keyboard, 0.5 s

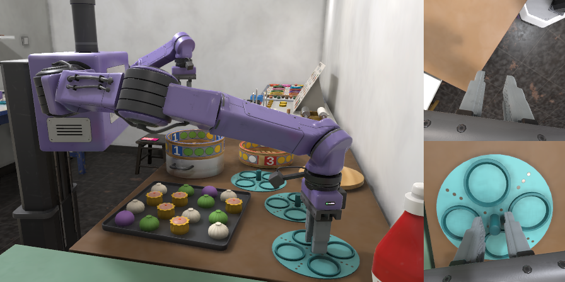R 213 387 632, -1 100 0, -6 0 100, 30. L -113 210 1434, 0 100 1, -99 0 -16, 29. Base. Camera 1303, 0 27 96, 100 0 0

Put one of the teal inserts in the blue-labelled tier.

R> a1 f1 x3
